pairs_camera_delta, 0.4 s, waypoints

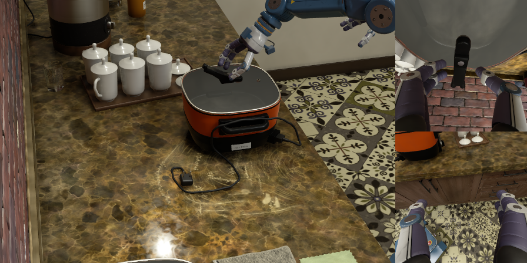R 538 -336 2272, -78 59 21, -19 -54 82, 126, tips 0 -75 146, 12 74 147, -12 74 147. L 92 -183 1934, -62 73 29, 28 55 -78, 54, tips 0 36 145, 12 -35 146, -12 -35 146. Camera 1158, 0 -83 -56

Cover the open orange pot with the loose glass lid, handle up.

R: position x=+1 y=+0 z=+0 rotation rx=+0.0 ry=+0.0 rz=+0.1 | L: position x=+47 y=-34 z=-53 rotation rx=+0.0 ry=+0.4 rz=+0.1 grip=+6 thumb thumb_x=+0 thumb_y=+2 thumb_z=+0 index index_x=+0 index_y=-3 index_z=+0 middle middle_x=+0 middle_y=-3 middle_z=+0
